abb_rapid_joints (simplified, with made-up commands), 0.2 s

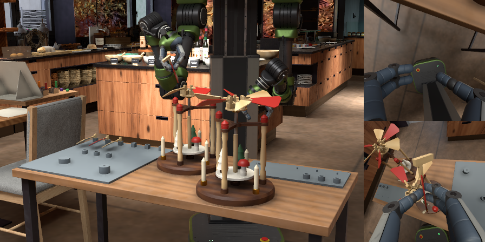R joints 24 29 123 63 -106 110, 610 -305 362, 63 7 -77, -16 -96 -22, 0, tips 0 -8 144, 12 5 146, -12 6 146. L joints -18 -6 129 45 -107 108, 382 39 109, 14 -9 -99, -29 -96 4, 40, tips 0 29 129, 12 -28 131, -12 -28 130. Torso joints 612. Base. Camera 2404 -277 539, -98 0 -21, 0 100 -1
T_ROB_R: MoveAbsJ [24.1,29.1,122.6,62.7,-105.7,110.3], v10, fine, tool0;
T_ROB_R: g_MoveTo 0.0;
T_ROB_R: Set_thumb [0.0,-8.3,144.1];
T_ROB_R: Set_index [11.5,4.9,146.2];
T_ROB_R: Set_middle [-11.5,6.1,145.5];
T_ROB_L: MoveAbsJ [-17.9,-5.9,129.4,44.8,-107.0,107.9], v10, fine, tool0;
T_ROB_L: g_MoveTo 39.8;
T_ROB_L: Set_thumb [0.0,29.1,129.3];
T_ROB_L: Set_index [11.5,-27.6,130.7];
T_ROB_L: Set_middle [-11.5,-27.9,130.5];
Set_torso [612.3];
Set_base [0.0,0.0,0.0];

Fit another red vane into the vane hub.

T_ROB_R: MoveAbsJ [25.6,31.5,116.1,75.4,-101.0,129.2], v300, fine, tool0;
T_ROB_R: Set_thumb [0.0,6.9,137.0];
T_ROB_R: Set_index [11.5,-9.7,139.3];
T_ROB_R: Set_middle [-11.5,-5.1,140.4];
T_ROB_L: g_MoveTo 40.0;
T_ROB_L: Set_thumb [0.0,28.7,129.2];
T_ROB_L: Set_index [11.5,-27.6,130.6];
T_ROB_L: Set_middle [-11.5,-28.0,130.4];
